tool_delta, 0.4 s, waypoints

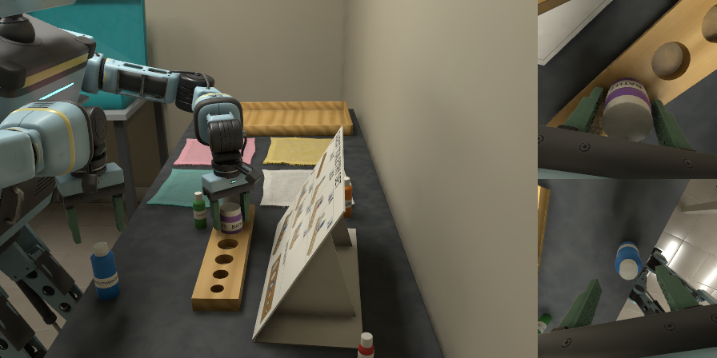R -337 476 865, -1 100 -1, -83 -1 -55, 72. L -103 571 1071, 1 100 -1, -84 0 -54, 63. Base. Camera 624, -1 40 92, 100 2 0

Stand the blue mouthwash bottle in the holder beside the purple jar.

R500501507500500500500 L501499472500500500500 B500500500
